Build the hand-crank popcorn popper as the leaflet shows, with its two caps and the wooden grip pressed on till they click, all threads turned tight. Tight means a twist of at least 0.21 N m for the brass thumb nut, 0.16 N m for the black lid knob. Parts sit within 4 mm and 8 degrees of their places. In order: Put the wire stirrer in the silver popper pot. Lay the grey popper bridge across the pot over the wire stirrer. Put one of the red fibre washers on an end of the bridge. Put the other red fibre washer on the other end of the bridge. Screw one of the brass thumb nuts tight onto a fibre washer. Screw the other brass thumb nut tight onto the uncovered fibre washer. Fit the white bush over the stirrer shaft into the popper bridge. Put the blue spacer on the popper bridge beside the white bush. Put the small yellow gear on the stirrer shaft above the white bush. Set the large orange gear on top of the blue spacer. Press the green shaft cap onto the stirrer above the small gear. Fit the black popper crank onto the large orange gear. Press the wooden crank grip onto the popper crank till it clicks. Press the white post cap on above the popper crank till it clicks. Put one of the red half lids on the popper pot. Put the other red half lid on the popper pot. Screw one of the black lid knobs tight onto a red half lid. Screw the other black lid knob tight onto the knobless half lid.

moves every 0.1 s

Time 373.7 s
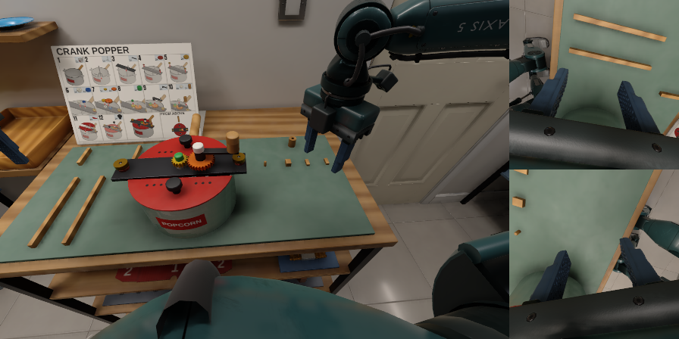C545 R537574328500600500557500418060e606510300 L393574317500600500494500600060e374518244 E487546

done
